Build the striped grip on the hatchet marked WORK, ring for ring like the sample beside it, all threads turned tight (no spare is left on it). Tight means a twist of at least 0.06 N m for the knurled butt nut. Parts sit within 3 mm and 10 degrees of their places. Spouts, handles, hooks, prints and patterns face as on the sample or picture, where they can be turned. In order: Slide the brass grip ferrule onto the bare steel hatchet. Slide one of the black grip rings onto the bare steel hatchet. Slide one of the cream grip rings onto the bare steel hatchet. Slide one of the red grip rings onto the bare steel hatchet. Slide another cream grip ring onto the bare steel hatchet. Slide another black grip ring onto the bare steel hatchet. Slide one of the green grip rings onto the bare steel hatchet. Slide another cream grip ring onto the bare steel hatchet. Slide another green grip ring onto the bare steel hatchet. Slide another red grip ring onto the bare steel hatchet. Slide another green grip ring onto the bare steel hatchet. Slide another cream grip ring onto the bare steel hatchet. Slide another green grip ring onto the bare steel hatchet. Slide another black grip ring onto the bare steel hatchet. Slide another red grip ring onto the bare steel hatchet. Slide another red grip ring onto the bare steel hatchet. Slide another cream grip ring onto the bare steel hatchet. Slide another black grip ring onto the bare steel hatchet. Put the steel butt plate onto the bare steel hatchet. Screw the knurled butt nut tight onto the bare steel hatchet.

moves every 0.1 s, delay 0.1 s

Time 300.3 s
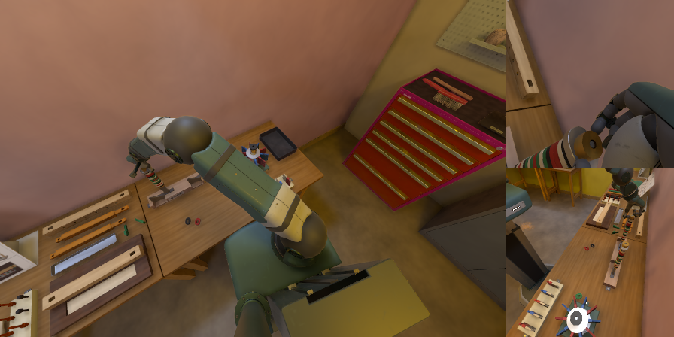C557 R378671359503600509408499538020t517522607i517571608m506544571e468569311

R500500499513482496500
R500500499506492498500i500495500
R500500500t500499500i500495500
R500500500498502501500t499497500i500495500
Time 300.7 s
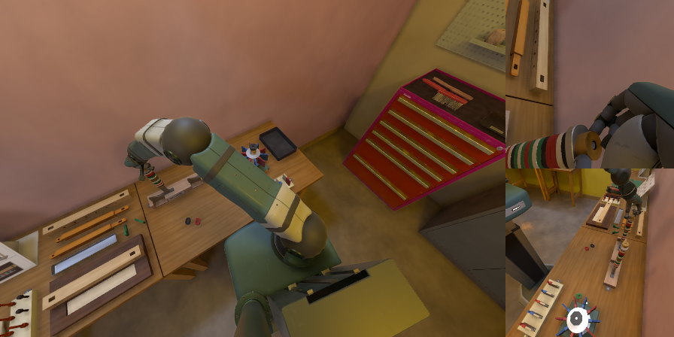C557 R378671360505596526401500517014t517526607i518566608m506544574e467569309

R501500501491512503500t499500499i500499499
R501500501483523505500t500504498i500498498m500500498
R502500502478531509500t501506498i501496497m500500497
R502500501477536512500m500500497
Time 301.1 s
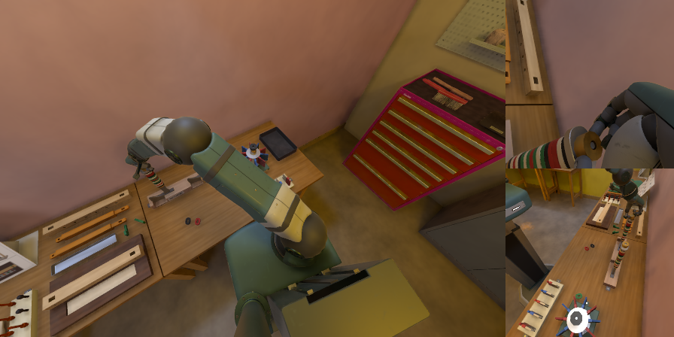C557 R378671359503600509408500539013t517526606i518565608m506544573e468569310

R502500500477537516500t500505499i501493498m500500497
R501500501479536520500m500500497
R501500501482532521500m500500497
R502501500486525519500m500500497
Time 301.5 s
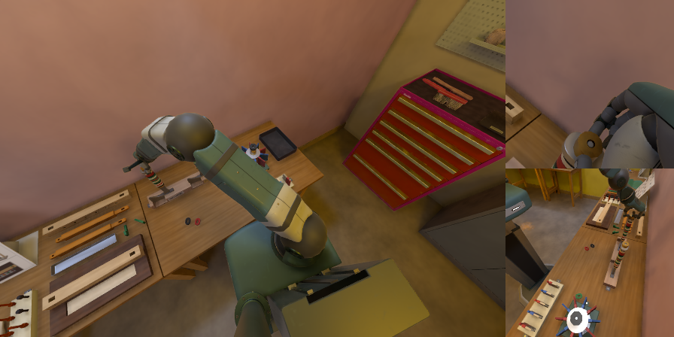C557 R377671358475595482440499580012t517527607i517565608m506544569e469568311

R501501499492514512500
Rm500500497
hold
Rm500500497
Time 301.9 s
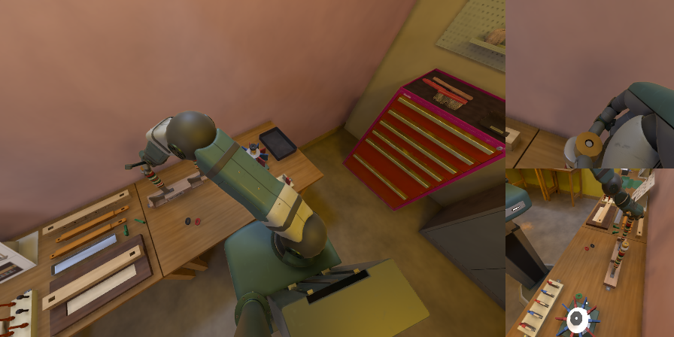C557 R377671358458588479455500590012t516527607i517565608m506544565e470567311

R500500500500500500500t501503498i501495498
Rt500501499i500498499m500500501
R499500500501499499500t500499500i500501500
R499500499505491492500t499496501i499503500
R499500500510482484500t499494501i499505500
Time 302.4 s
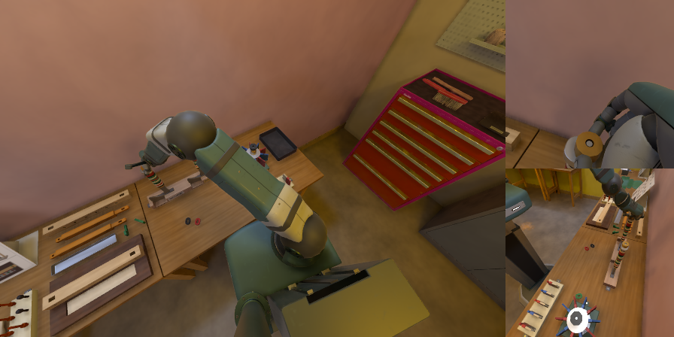C557 R377671358458588479455500590012t517527607i517565608m506544564e470567311

R498499500516473480500t499495499i499506499m500500504
R498499500519466479500t501498499i500504499m500500506
R499499499522463482500t501501499m500500506
R499499499523463485500m500500505
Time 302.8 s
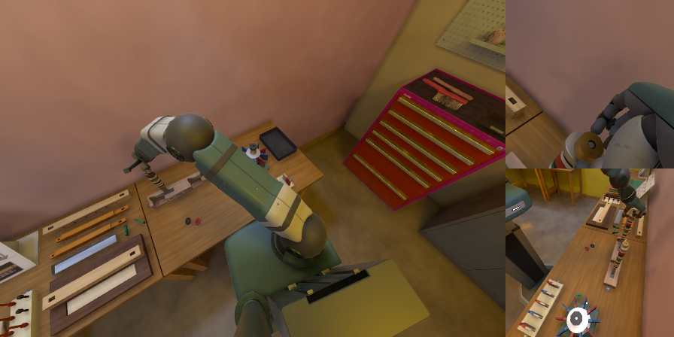C557 R378672359489599489426499567021t516521607i517571608m506544569e469569311

R499499499523466489500
R499500498520472493500t501505500i500495500m500500502
R500500499513482496500
R500499500506492498500i500495500
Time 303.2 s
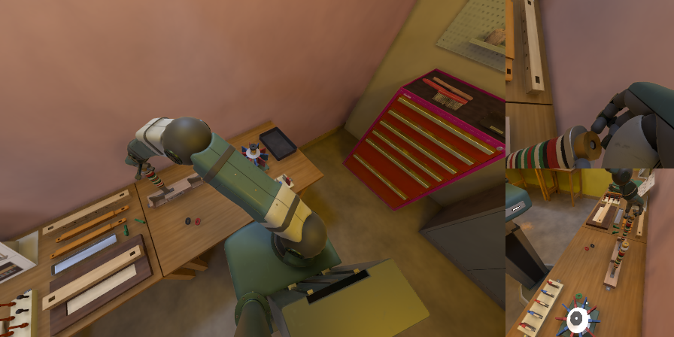C557 R378671360505598521403500524019t517523607i517571607m506543574e468569310

Rt500498499i501495500
R500500500498502501500
R501500500491512503500t499500499i500499499
R502500501484522505500t500503499i500498498m500500498
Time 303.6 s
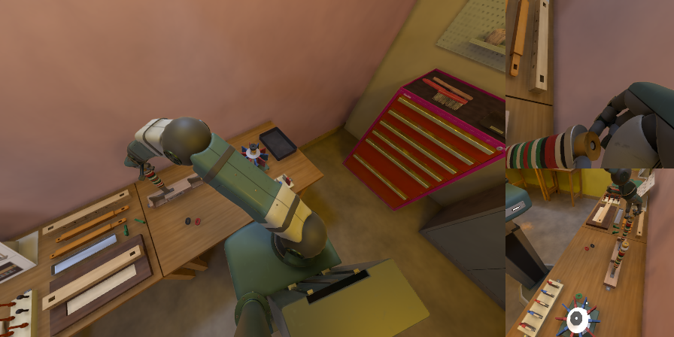C557 R378671360505597525402500518015t517524606i518565608m506543574e468569309

R502500502478531509500t500505499i500496498m500500497
R501500501476536512500m500500497
R501501500477537516500t501505499i501495499m500500497
R502501500479536520500i501494499m500500497
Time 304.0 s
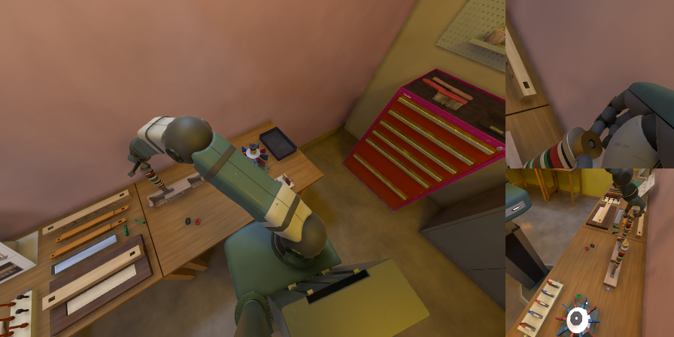C557 R378672359497600496417500556013t517527606i518565607m506543571e468569311

R502501500482532521500i501494498m500500497
R501501500486525519500m500500497
R500501500492514512500m500500497
R500501500497505505500
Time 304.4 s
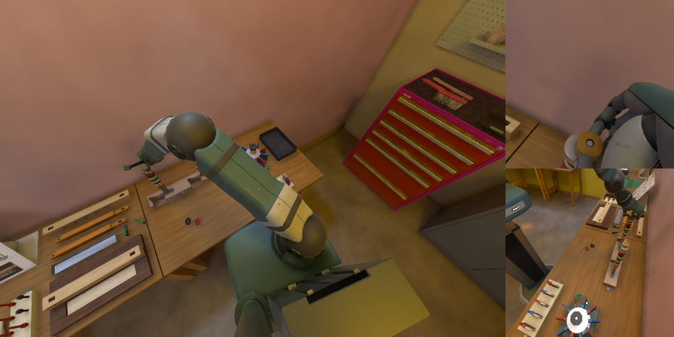C557 R377671358463590479451500587012t517527606i518565608m507544568e470567311

Rm500500497
hold
Ri501495498
R500501500500500500500t500501500i500498500m500500501
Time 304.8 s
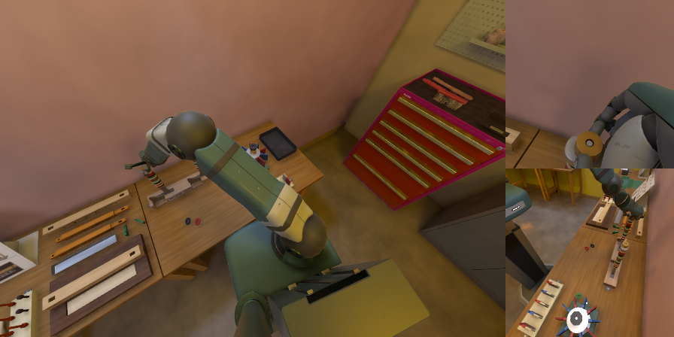C557 R377671358458588479456500590012t517527606i518565608m507544564e470567311

R500500500501499499500t500499500i500501500m500500502
R499500500505491492500t500496500i500503500
R498500500510481484500t499494501i499505499
R498500500516472480500
